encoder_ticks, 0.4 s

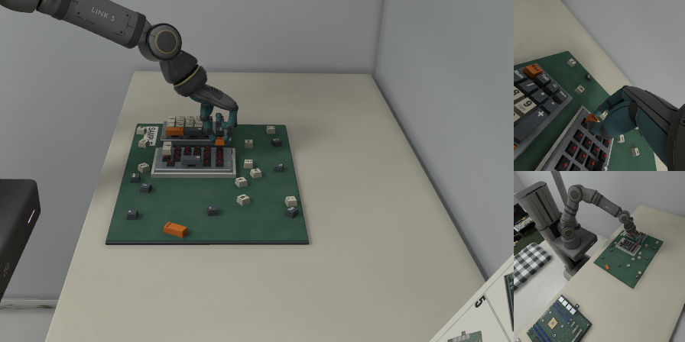R joints -69 30 -45 99 1 27 34, 517 232 52, 0 0 -100, 100 -2 0, 4, tips 13 28 104, 14 51 105, 6 38 53. Torso joints 424. Base. Camera 520 -911 607, 5 87 -48, 100 -4 3
1265,2385,1532,3173,2060,2361,2429,4,13,28,104,14,51,105,6,38,53,424,0,0,2048

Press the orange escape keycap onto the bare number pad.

1269,2394,1537,3179,2064,2346,2431,0,15,37,101,15,42,102,6,38,53,424,0,0,2048
